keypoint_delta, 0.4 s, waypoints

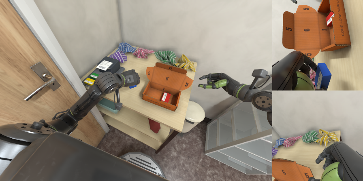R 327 379 359, -76 53 37, 44 1 90, 21, tips 15 21 124, 16 72 125, 6 43 75, -10 40 66, -22 39 60. L -31 430 408, -15 73 67, -96 4 -26, 24, tips 15 -20 124, 15 -73 125, 6 -45 63, -10 -42 56, -22 -42 51. Base. Camera 1335, 0 78 63, 100 0 0

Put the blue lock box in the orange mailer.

R500500500t500500500i500500500m500500500r499500500l500500500 L551501475587501514560502481t500491499i500510499m500500500r500500500l501501501 B500500500
